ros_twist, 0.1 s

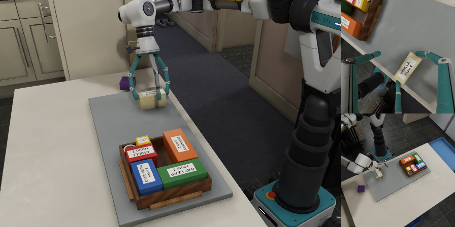R 508 -312 80, 7 38 -92, -16 -91 -39, 117, tips 0 -64 199, 56 33 200, -56 33 200. Base. Camera 920 570 645, -40 -73 -55, -88 48 -1

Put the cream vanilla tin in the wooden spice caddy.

twist: {linear: {x: 0.000, y: -0.005, z: -0.002}, angular: {x: 0.00, y: 0.00, z: 0.00}}
gripper: {position: 0.101}
thumb: {thumb_x: 0.000, thumb_y: -0.023, thumb_z: 0.000}
index: {index_x: -0.026, index_y: -0.007, index_z: 0.000}
middle: {middle_x: 0.032, middle_y: -0.018, middle_z: 0.000}
cmd_vel: {linear: {x: 0.000, y: 0.000}, angular: {z: 0.00}}
